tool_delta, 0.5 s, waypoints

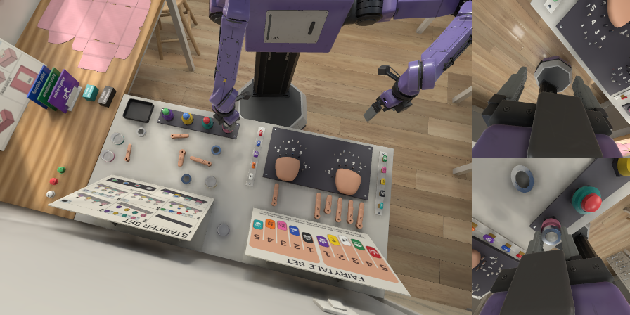R -58 923 416, 0 100 0, -69 0 72, 38. L 480 819 410, 0 100 0, -93 0 -38, 94. Base. Camera 984, -2 96 29, 100 3 0

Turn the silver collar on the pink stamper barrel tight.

R500500500500500616462 L500499499500499501500 B500500500
